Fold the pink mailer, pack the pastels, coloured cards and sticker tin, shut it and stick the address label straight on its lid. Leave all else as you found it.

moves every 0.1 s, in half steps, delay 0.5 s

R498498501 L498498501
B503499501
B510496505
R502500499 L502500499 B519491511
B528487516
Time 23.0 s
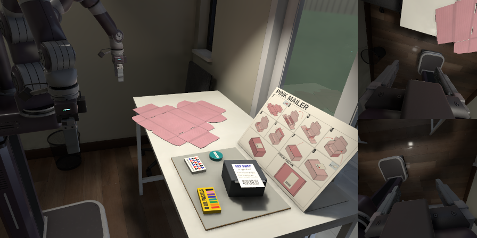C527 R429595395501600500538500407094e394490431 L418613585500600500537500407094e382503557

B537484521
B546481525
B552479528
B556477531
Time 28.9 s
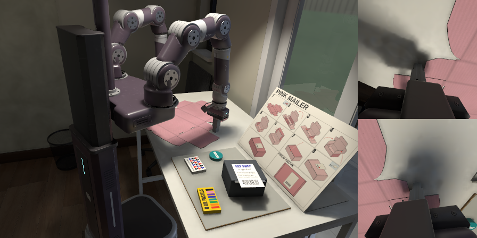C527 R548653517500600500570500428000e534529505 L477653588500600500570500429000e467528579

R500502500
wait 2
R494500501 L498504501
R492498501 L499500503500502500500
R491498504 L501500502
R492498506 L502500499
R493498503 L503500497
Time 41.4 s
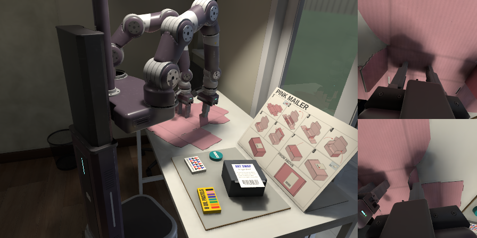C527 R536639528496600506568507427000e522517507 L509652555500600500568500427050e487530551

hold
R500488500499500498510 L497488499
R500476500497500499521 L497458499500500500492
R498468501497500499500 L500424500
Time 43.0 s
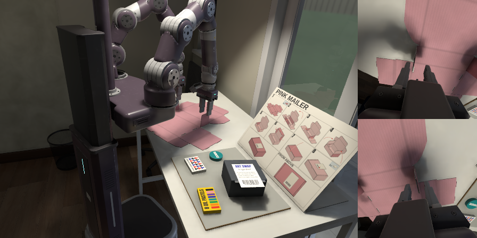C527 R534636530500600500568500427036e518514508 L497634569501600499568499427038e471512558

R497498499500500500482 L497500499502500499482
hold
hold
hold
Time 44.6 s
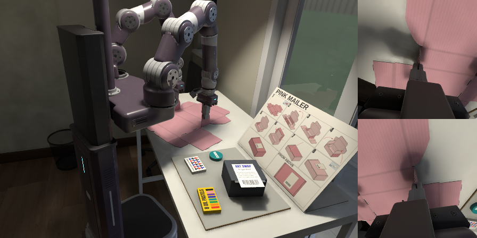C527 R535641529499600501567501425002e521518511 L498641569501600500566499425002e476518561

B519527440
B517523449
B512517462
B506510478
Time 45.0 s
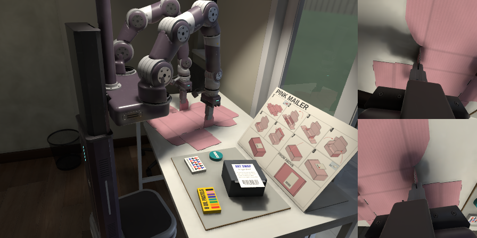C527 R539641526499600501552501415002e522518511 L510641573501600500552499414002e486518568

hold
hold
hold
hold
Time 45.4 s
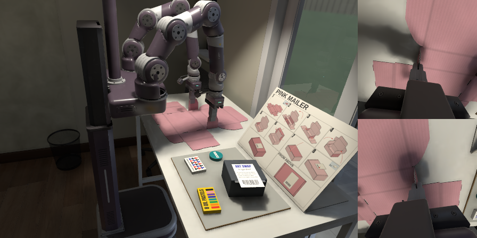C527 R543641523499600501537501407002e524518510 L522641574501600499536499407002e498518573

hold
hold
hold
hold
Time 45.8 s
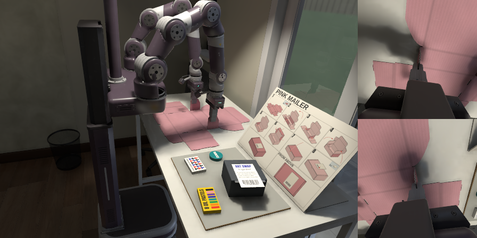C527 R543641522500600501535501406002e524518510 L523641573501600499534499406002e501518574

R484498498500502500500 L487498499500502500500
R469498498500504500500 L473498498500504500500
R455498497500504500500 L462498499500504500500
R448498496500506500500 L459498500500504500500
R455498497 L463498501500504500500
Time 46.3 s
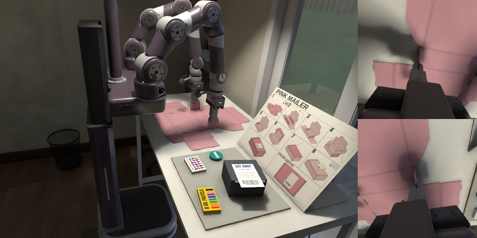C527 R544641522499600501535501406002e524518510 L524641574501600499534499406002e501518574

R467498499500504500500 L473498498500504500500
R482500499 L487500499
R493498499500500500518 L495500498500500500518
L497498499
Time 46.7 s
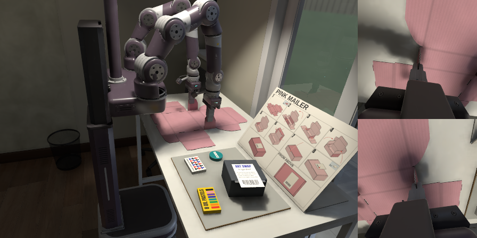C527 R538641522500600501533501406002e522517511 L519641573501600499532499405002e499517574

hold
hold
L500498500
R500500500
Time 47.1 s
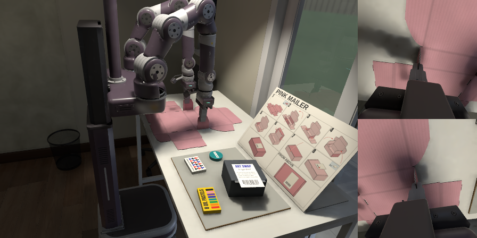C527 R531641521500600501530501405002e519516513 L513641574501600499529499404002e498516574

R503500501 L507500501
R519500505500500500503 L546500517500506500500
R537500510 L590502531500512500500
R547500513 L609504531501528502500
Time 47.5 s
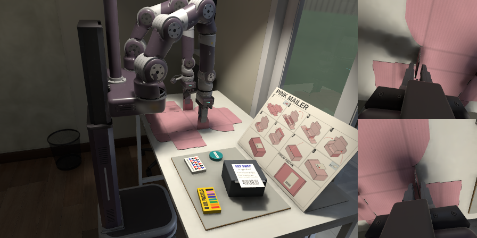C527 R531641521500600501530501405020e519516512 L513641574501600499530499405020e498516574

R548500514 L609504525502548499495
R544500516 L598502515501562497500
R540500518500500500506 L583500506501570497496
R535502526 L577500502502572499500
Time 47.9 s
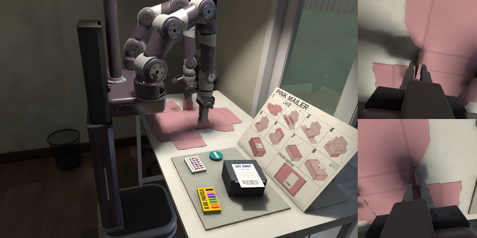C527 R532641522500600501530501405023e520516512 L518641575501600499528499404020e499517575

R528504534499502498509 L577502502502572499500
R520504541 L578504504499572498500
R511506545499500498511 L578504504499572498496
R505510548 L578504504501572497500
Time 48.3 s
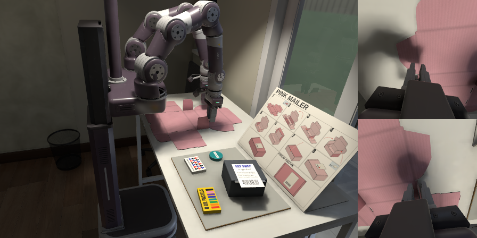C527 R543642525499600501531501405023e523519512 L541642580500600499496499400015e507524578

R502514545502500499511 L576506504501572497495
R498520536502500499500 L576518509501566497500
R494526527 L573532512501556497500
R494526516 L543534510499534498500
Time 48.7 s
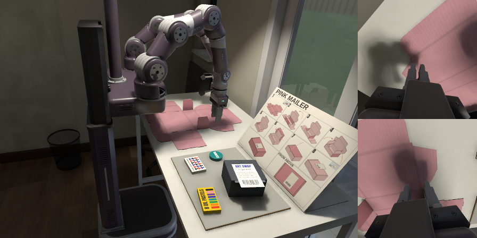C527 R549643532499600500530500405038e525522516 L558643580499600499445499417011e513532578

R496522506 L512526503
R497514499 L500516500501500497500
R497508497 L497510497
R499506498 L497506499
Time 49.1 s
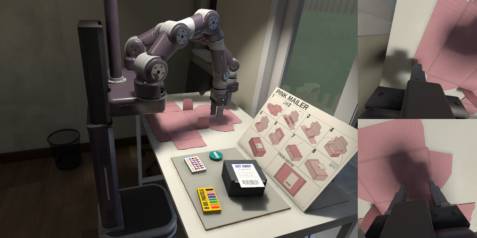C527 R550646542500600500530500404060e525527522 L575645582499600500410499456000e520546579

R500506500 L498506501
R500504500 L498504501
R497504499 L497504499
hold
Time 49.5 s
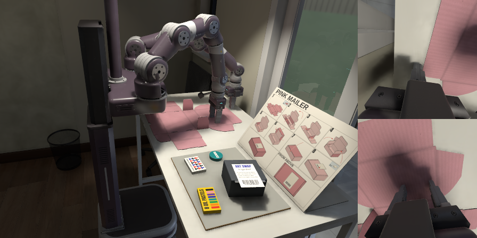C527 R550651544500600500530500405060e526531525 L581651583499600500404499471000e523557579

hold
L499504498
L499506498
hold
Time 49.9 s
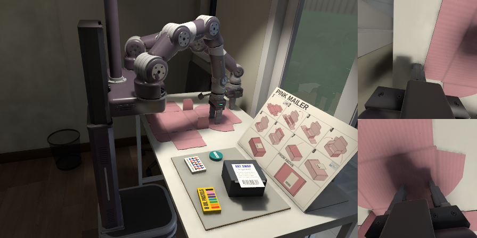C527 R550652544500600500530500405060e527532525 L581653583500600500405500470000e523558579

hold
R497514499 L500502496
R497524499 L499500492
L493500490
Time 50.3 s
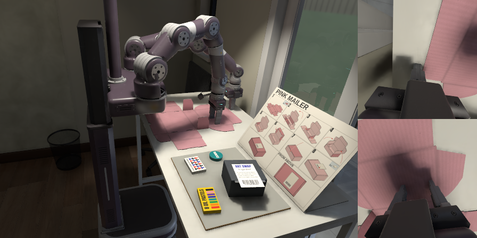C527 R550652544500600500530500405060e527532525 L581653583500600500405500470000e523558579

R497526499 L491500493
L488500497
L488500497
L488496497
L488494497
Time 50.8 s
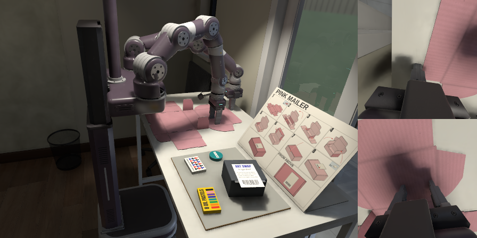C527 R550653544500600501530500405060e527533525 L580653582500600500405500470000e523559579

L488488497
L488482497
L485476496
L482470495
